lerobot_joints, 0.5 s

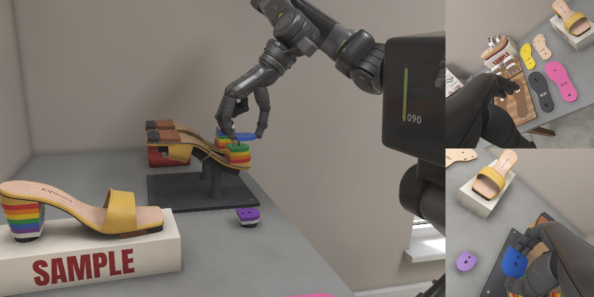R joints 143 41 -123 133 76 -70 99, 419 -150 172, 1 0 -100, 99 -13 1, 40, tips 15 18 124, 24 73 125, 7 73 125, -10 42 56, -22 42 51. L joints 120 71 -58 133 100 -107 63, 325 265 315, 0 0 -100, -100 0 0, 96, tips 15 12 123, 21 -106 124, 4 -106 125, -13 -107 122, -28 -104 102. Torso joints 215. Base. Camera 708 535 343, -32 -91 -27, -94 33 1
{"right_j1.pos": 142.7, "right_j2.pos": 41.5, "right_j3.pos": -123.2, "right_j4.pos": 133.3, "right_j5.pos": 75.6, "right_j6.pos": -70.0, "right_j7.pos": 99.0, "right_grip.pos": 42, "right_thumb_x.pos": 15.2, "right_thumb_y.pos": 18.0, "right_thumb_z.pos": 124.4, "right_index_x.pos": 23.7, "right_index_y.pos": 73.5, "right_index_z.pos": 125.0, "right_middle_x.pos": 6.7, "right_middle_y.pos": 72.9, "right_middle_z.pos": 125.4, "right_ring_x.pos": -9.7, "right_ring_y.pos": 42.1, "right_ring_z.pos": 56.1, "right_little_x.pos": -22.0, "right_little_y.pos": 42.1, "right_little_z.pos": 50.8, "left_j1.pos": 119.7, "left_j2.pos": 70.6, "left_j3.pos": -58.0, "left_j4.pos": 133.1, "left_j5.pos": 99.7, "left_j6.pos": -106.8, "left_j7.pos": 62.7, "left_grip.pos": 100, "left_thumb_x.pos": 15.1, "left_thumb_y.pos": 12.0, "left_thumb_z.pos": 123.1, "left_index_x.pos": 21.1, "left_index_y.pos": -105.7, "left_index_z.pos": 124.2, "left_middle_x.pos": 4.0, "left_middle_y.pos": -106.2, "left_middle_z.pos": 125.3, "left_ring_x.pos": -12.5, "left_ring_y.pos": -106.9, "left_ring_z.pos": 121.5, "left_little_x.pos": -28.1, "left_little_y.pos": -104.4, "left_little_z.pos": 102.2, "t1.pos": 215.5, "forward.pos": 0.0, "left.pos": 0.0, "turn_left.pos": 0.0}

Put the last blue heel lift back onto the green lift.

{"right_j1.pos": 144.3, "right_j2.pos": 58.3, "right_j3.pos": -123.5, "right_j4.pos": 136.9, "right_j5.pos": 74.8, "right_j6.pos": -73.4, "right_j7.pos": 85.0, "right_grip.pos": 26, "right_thumb_x.pos": 16.3, "right_thumb_y.pos": 29.5, "right_thumb_z.pos": 122.1, "right_index_x.pos": 22.7, "right_index_y.pos": 67.7, "right_index_z.pos": 124.2, "right_middle_x.pos": 6.3, "right_middle_y.pos": 67.5, "right_middle_z.pos": 123.2, "right_ring_x.pos": -9.8, "right_ring_y.pos": 41.9, "right_ring_z.pos": 56.4, "right_little_x.pos": -21.6, "right_little_y.pos": 41.7, "right_little_z.pos": 51.1, "left_j1.pos": 119.7, "left_j2.pos": 70.7, "left_j3.pos": -58.0, "left_j4.pos": 133.1, "left_j5.pos": 99.6, "left_j6.pos": -106.8, "left_j7.pos": 62.6, "left_grip.pos": 100, "left_thumb_x.pos": 15.1, "left_thumb_y.pos": 12.0, "left_thumb_z.pos": 123.1, "left_index_x.pos": 21.1, "left_index_y.pos": -105.7, "left_index_z.pos": 124.2, "left_middle_x.pos": 4.0, "left_middle_y.pos": -106.2, "left_middle_z.pos": 125.3, "left_ring_x.pos": -12.5, "left_ring_y.pos": -106.9, "left_ring_z.pos": 121.5, "left_little_x.pos": -28.1, "left_little_y.pos": -104.4, "left_little_z.pos": 102.2, "t1.pos": 215.4, "forward.pos": -0.1, "left.pos": 0.1, "turn_left.pos": 0.0}
